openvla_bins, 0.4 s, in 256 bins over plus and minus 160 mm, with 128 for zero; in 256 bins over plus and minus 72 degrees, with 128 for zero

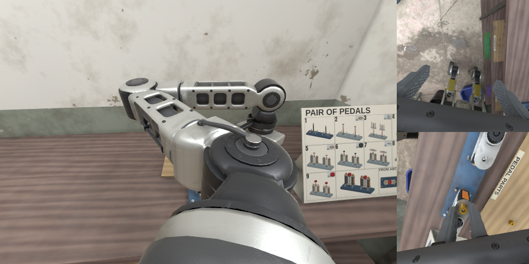R 155 94 467, 0 85 52, -63 -41 66, 20. L -426 132 -18, 0 85 52, 27 -50 82, 110. Base. Head -74 32. Camera 460, 0 -85 -52

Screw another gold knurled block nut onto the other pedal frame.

130 109 130 128 102 112 45 128 128 128 128 128 128 255 128 128 128 128 128
